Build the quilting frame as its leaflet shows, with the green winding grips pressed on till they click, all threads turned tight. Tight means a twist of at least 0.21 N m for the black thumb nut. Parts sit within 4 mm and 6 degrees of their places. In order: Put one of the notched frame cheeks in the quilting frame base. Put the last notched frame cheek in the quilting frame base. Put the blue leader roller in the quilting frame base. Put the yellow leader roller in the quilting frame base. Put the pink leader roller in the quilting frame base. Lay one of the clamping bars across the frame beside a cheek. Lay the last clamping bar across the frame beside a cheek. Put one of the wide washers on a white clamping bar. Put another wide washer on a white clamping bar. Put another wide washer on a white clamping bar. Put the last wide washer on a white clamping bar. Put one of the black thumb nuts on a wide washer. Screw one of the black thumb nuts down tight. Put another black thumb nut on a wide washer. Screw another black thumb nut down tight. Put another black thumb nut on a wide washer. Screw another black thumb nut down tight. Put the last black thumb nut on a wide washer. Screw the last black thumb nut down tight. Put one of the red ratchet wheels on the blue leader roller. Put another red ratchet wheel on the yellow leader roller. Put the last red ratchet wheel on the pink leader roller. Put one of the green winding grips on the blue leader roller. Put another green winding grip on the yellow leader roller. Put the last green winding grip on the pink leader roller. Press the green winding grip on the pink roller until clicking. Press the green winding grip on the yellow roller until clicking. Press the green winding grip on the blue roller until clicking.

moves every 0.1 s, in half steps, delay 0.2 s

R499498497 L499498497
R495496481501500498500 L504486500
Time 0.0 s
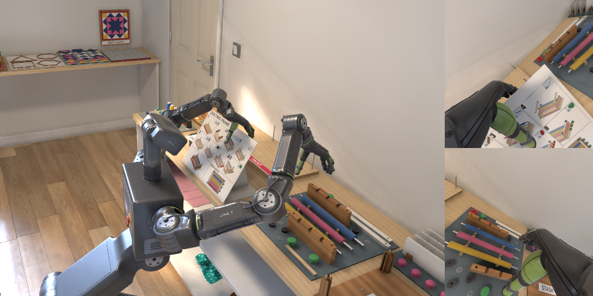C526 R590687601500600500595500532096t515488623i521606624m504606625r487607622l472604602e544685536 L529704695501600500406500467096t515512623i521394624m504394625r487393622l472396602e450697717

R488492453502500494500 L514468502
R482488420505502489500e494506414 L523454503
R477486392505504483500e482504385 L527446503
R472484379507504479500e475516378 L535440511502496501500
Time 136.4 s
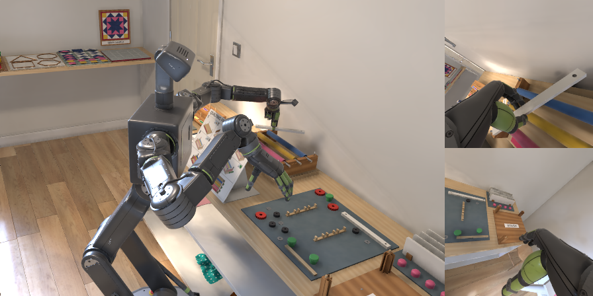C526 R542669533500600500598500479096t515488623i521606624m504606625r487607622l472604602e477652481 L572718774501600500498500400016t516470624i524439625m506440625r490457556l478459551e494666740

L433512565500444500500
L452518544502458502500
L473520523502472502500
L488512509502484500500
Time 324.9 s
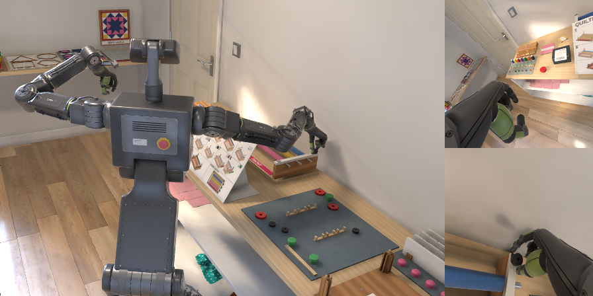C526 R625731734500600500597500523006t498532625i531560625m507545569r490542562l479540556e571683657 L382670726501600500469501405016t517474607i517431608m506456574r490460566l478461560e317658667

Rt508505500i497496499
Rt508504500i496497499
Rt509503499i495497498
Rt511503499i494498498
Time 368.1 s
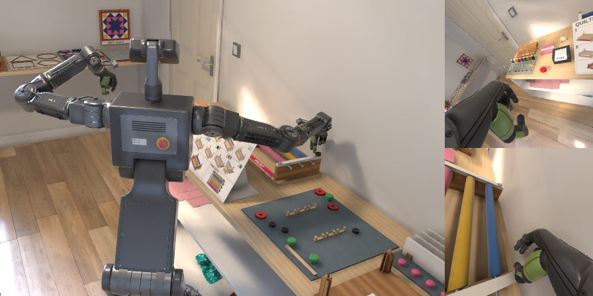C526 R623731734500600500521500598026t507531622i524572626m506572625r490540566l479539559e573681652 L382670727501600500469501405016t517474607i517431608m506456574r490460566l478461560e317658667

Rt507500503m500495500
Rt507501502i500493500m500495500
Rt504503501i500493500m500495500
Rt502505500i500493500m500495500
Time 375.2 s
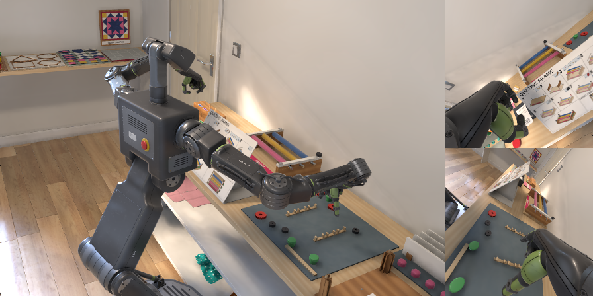C526 R607714587500600500472500596071t515488623i515604624m506544574r490540566l478539559e548673538 L475670740501600500411500455016t517474607i517431608m506456574r490460566l478461560e387658744

hold
R488506514500492500500t501502501i500498501
R479514528500482500500t500511501i499488501
R470528542500470500500t500511501i500488501
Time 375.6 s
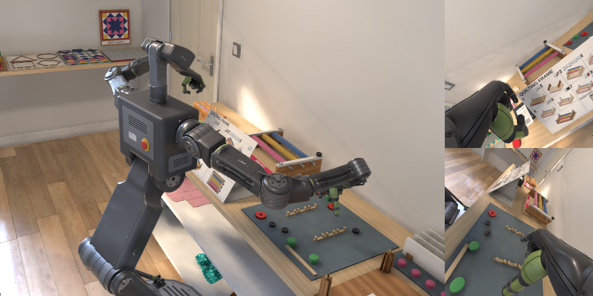C526 R606714588500600500472500596071t515488623i515604624m506544574r490540566l478539559e549673538 L474670740501600500411501455016t517474607i517431608m506456574r490460566l478461560e387658744

R464538553500460500500t500513501i500487500
R457548560500452500500i500489500
R452550556500448500500i500488500
R445550552500446500500t500502498i500488500
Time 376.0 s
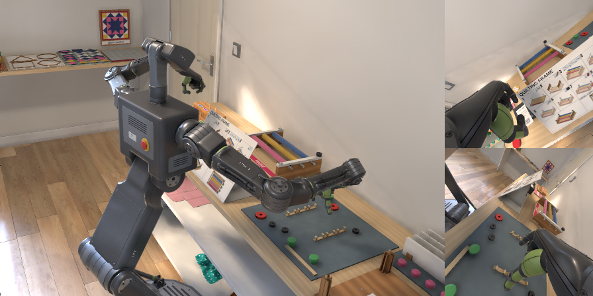C526 R600721598500600500449500586050t515502627i515590625m506544574r490540566l478539559e552682545 L474670740501600500411501455016t517474607i517431608m506456574r490460566l478461560e387658744

R436548546501446499500t500507499i500494500
R428546540501448499500t500510500i500495500
R424546533500448500500t500511500i500496500
R421544527500448503500t500505500i500499500e501510510
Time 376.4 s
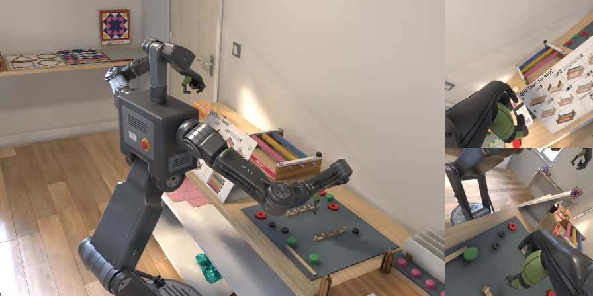C526 R588733609501600500419501558038t515508624i515578625m506544574r490540566l478539559e552690552 L474670740501600500411501455016t517474607i517431608m506456574r490460566l478461560e387658744

R420542520500450503500t500506500i501491499m500500499r500500499e501506507
R429538512501454501500t500502500i500499500m501500500r500499500
R439538508501460501500t500504500
R459532503500470500500t500510499i500493499m500500499r500500499l500500499
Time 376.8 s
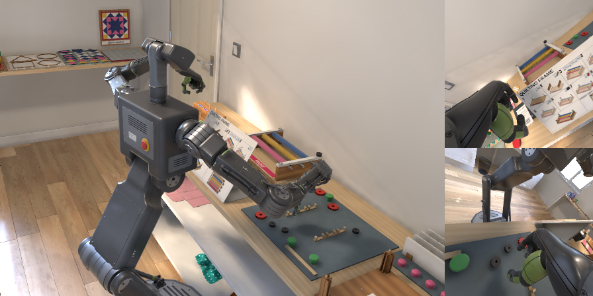C526 R571742614500600500403500523027t515516625i516572625m506544574r490540566l478539559e552693554 L474670740501600500411501455016t517474607i517431608m506456574r490460566l478461560e387658744

R476526501500478500500t500502500i500501500m500500501r500501500l501500500e501504507
R490514498
R499502499500498500500m500500501r500500501l500500501
hold
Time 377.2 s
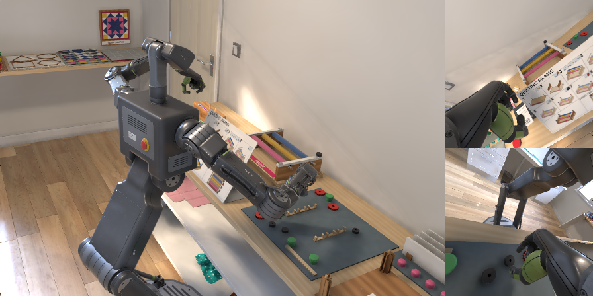C526 R564749615500600500400500503018t515523624i516569625m506544573r490540565l479539559e551695555 L474670740501600500411501455016t517474607i517431608m506456574r490460566l478461560e387658744

hold
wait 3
R500500500
hold
hold
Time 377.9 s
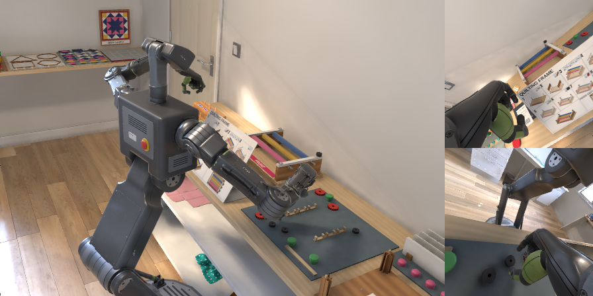C526 R564750615500600500400500503024t515519625i516574625m506544574r490540566l478539560e551695556 L474670740501600500411501455016t517474607i517431608m506456574r490460566l478461560e387658744

hold
R499500499
R500504497
R500508497
R499508499
R499508499
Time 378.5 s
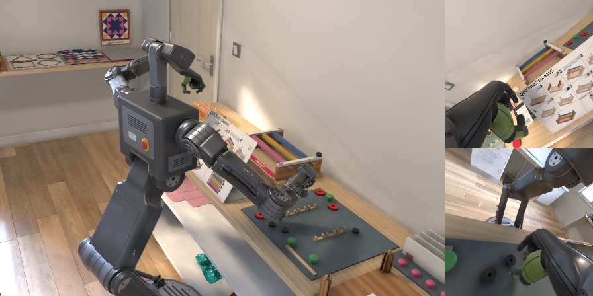C526 R564751615500600500400500503024t515519625i516574625m506544574r490540566l478539560e551695556 L474670740501600500411501455016t517474607i517431608m506456574r490460566l478461560e387658744

R499508499
R499508499
R499508499
R499508499
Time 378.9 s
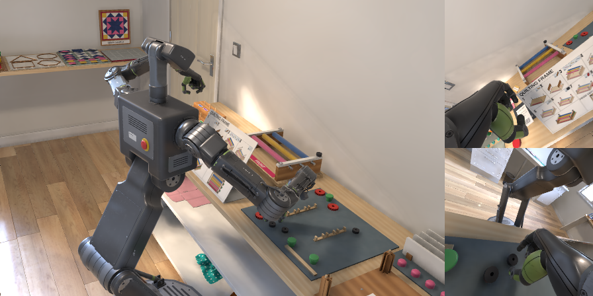C526 R564753615500600500400500503024t515519625i516574625m506544574r490540566l478539560e551696556 L474670740501600500411501455016t517474607i517431608m506456574r490460566l478461560e387658744

R499508499
R499508499
R499508499
R499506499
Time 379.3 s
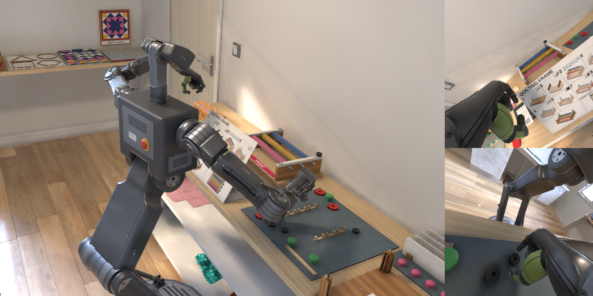C526 R564755615500600500400500503024t515519625i516574625m506544574r490540566l478539560e551697556 L474670740501600500411501455016t517474607i517431608m506456574r490460566l478461560e387658744

R499506499
R499506499
R499506499
R500506500
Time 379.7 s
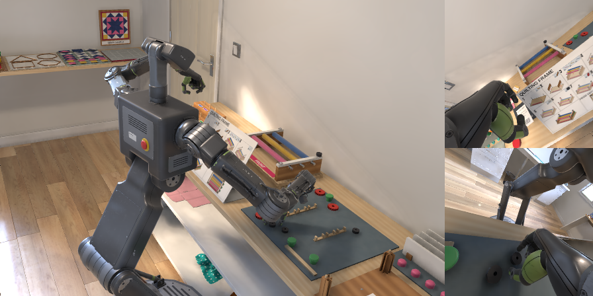C526 R564757615500600500400500503024t515519625i516574625m506544574r490540566l478539560e550697557 L474670740501600500411501455016t517474607i517431608m506456574r490460566l478461560e387658744

R499498499
Ri499500500
hold
hold
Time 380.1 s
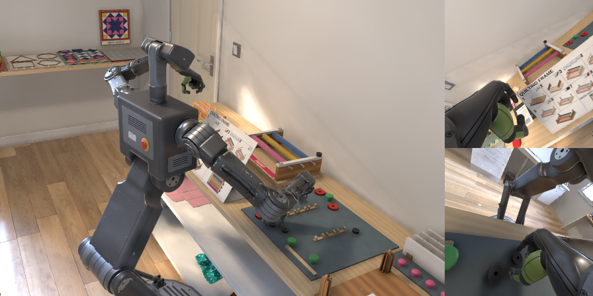C526 R564757615500600500400500502024t515519625i516574625m506544574r490540566l478539560e550698557 L474670740501600500411501455016t517474607i517431608m506456574r490460566l478461560e387658744

hold
hold
R500496500t500506500i500495500
R500494500
Ri500495500
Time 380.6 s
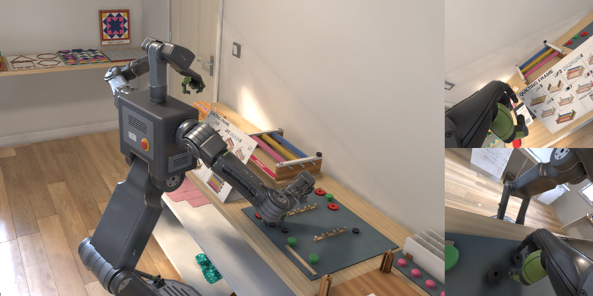C526 R564757615500600500400500503023t515520625i515573625m506543574r490540566l478539560e550698557 L474670740501600500411501455016t517474607i517431608m506456574r490460566l478461560e387658744

Rt500505500i500495500
Rt500504500i500495500
Rt499505500i500495500
Rt500501500i500498500
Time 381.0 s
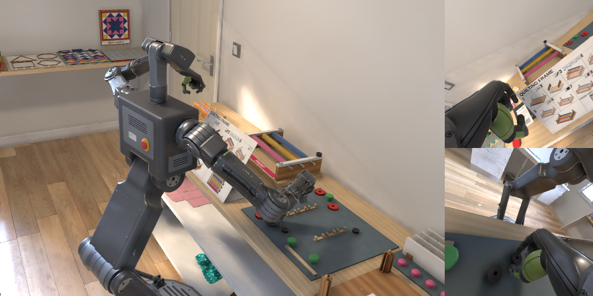C526 R564757615500600500400500503014t515527625i515567626m506543574r490540566l478539560e550698557 L474670740501600500411501455016t517474607i517431608m506456574r490460566l478461560e387658744

Rt500505498i501494498m500500499r500500499l501500499
Rt501510497i502490497m500500497r500500497l501500497
Rt501512497i502489497
Rm500500497r500500497
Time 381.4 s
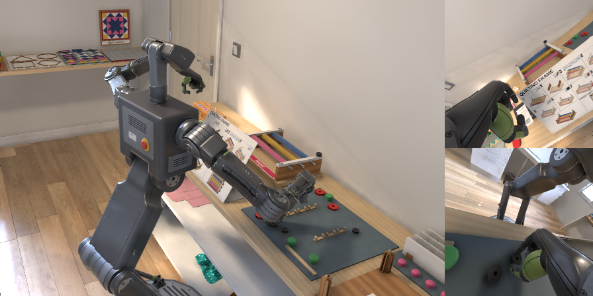C526 R564757615500600500400500503012t515528624i515565625m507544573r490540565l479539559e550698557 L474670740501600500411501455016t517474607i517431608m506456574r490460566l478461560e387658744

Rm500500497r500500497l501500497
Ri501489497m500500497
R499494499m500500497r500500497
R499476499m500500497r500500497l500500498
R499452499
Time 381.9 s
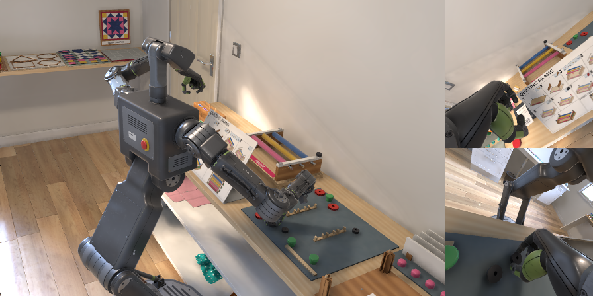C526 R564757615500600500400500503011t515529624i515565625m507544569r490540561l479539555e551697557 L474670740501600500411501455016t517474607i517431608m506456574r490460566l478461560e387658744

R496434501500512500500m500500497r500501497l500501498
R494424505500526500500
R492408515500542500500
R492392527500554500500m500501498r499501499l500501499
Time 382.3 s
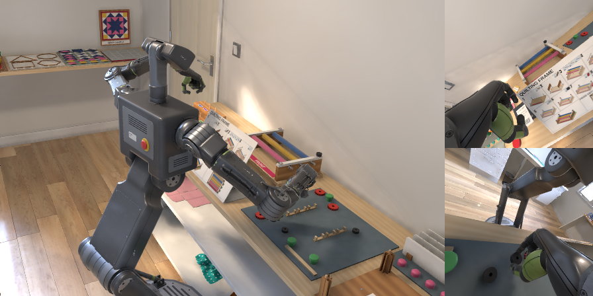C526 R564746615500600500400500509011t515529624i515565625m507544565r490540558l479540553e551693553 L474670740501600500411501455016t517474607i517431608m506456574r490460566l478461560e387658744

R493388539500562500500
R494392549501564501500
R495396559501566501500r500501499l500501499
R498400568500566500500
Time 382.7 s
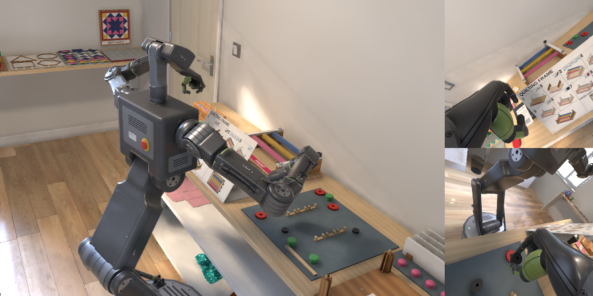C526 R563723622501600500412501548012t515529624i515565625m507545563r490541557l479541552e553685549 L474670740501600500411501455016t517474607i517431608m506456574r490460566l478461560e387658744

R502408575500568500500
R506416582501570501500
R511428591501570501500
R515440598500570500500
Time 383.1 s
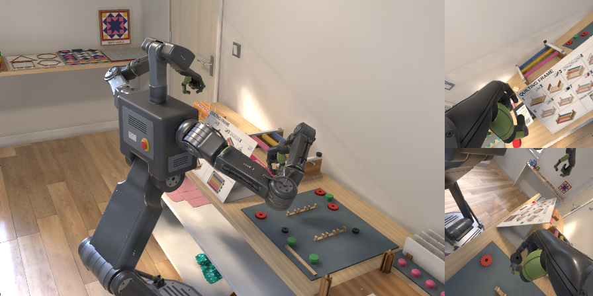C526 R563705636500600500440500580012t515529624i515565625m507545563r490542556l478542551e556683553 L474670740501600500411501455016t517474607i517431608m506456574r490460566l478461560e387658744

R521454604500570500500
R526468610501568499500
R529488613501566499500
R530508611500562500500
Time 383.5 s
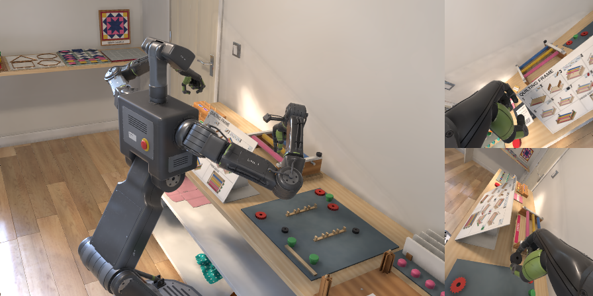C526 R567691660500600500494500600012t515529624i515565625m507545563r490542556l478542551e564682576 L474670740501600500411501455016t517474607i517431608m506456574r490460566l478461560e387658744

R533530606500556500500
R534550600501550499500
R533570587500538497500
R530588573500526497500
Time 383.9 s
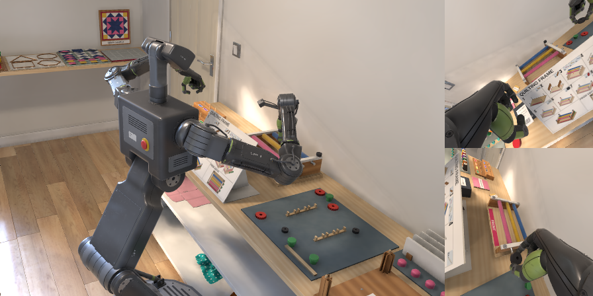C526 R574694684499600500537500593012t515529624i515565625m507545563r490542556l478542551e564683597 L474670740501600500411501455016t517474607i517431608m506456574r490460566l478461560e387658744

R524602555
R516606534500504500500
R509590519
R504566504
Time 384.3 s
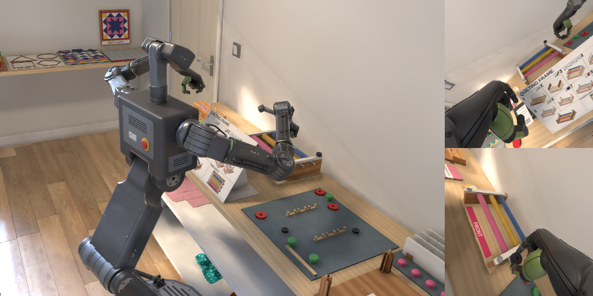C526 R580712700500600500552500586012t515529624i515565625m507545563r490542556l478542551e560691607 L474670741501600500411501455016t517474607i517431608m506456574r490460566l478461560e387658744

R501536499
hold
R499502496
hold
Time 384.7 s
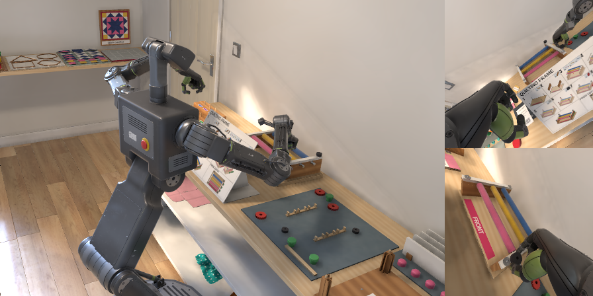C526 R581723702500600500552500585012t515529624i515565625m507545563r490542556l478542551e558694607 L474670740501600500411501455016t517474607i517431608m506456574r490460566l478461560e387658744

hold
hold
R502498496
hold
R502498496
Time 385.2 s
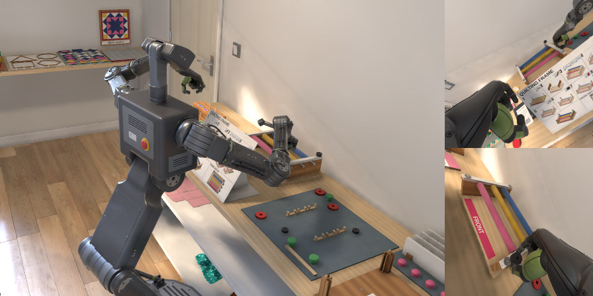C526 R581724701500600500552500586012t515529624i515565625m507545563r490542556l478542551e558694607 L474670741501600500411501455016t517474607i517431608m506456574r490460566l478461560e387658744

hold
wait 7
R494506497
R490514498
R489516500
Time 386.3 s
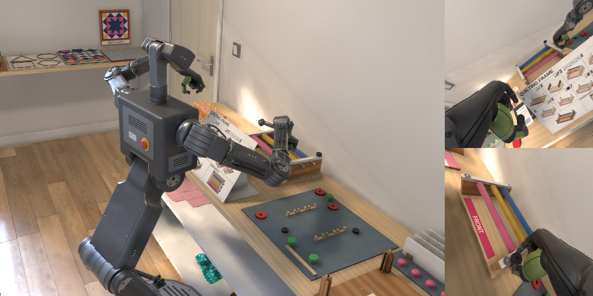C526 R581724701500600500552500585012t515529624i515565625m507545563r490542556l478542551e558695606 L474670740501600500411501455016t517474607i517431608m506456574r490460566l478461560e387658744

R493514501
R496510498
hold
hold
